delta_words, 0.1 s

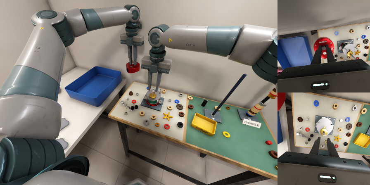R 79 373 442, 0 100 0, 93 0 -37, 29. L -37 326 646, 0 100 0, 93 0 -37, 19. Base. Camera 1319, 0 68 74, 100 0 0

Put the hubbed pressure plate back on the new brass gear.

R left 13 down 38 near 43 ccw 1 L right 0 tipaway 0 close 19 B500500500
